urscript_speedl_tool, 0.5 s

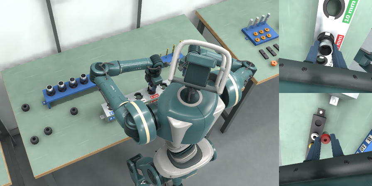R 354 1403 1099, 0 100 0, -83 0 55, 25. L 150 1388 1001, 0 100 0, 44 0 -90, 31. Base. Camera 2307, 5 82 57, 100 -6 0

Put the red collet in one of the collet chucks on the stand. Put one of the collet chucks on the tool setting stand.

speedl(in_tool([0.000, 0.000, 0.000, 0.00, 0.00, 0.00]), a=5) # right
rq_move(217) # right
speedl(in_tool([-0.001, 0.004, 0.011, 0.00, 0.00, 0.00]), a=5) # left
rq_move(205) # left
set_base([0.000, 0.000, 0.000])
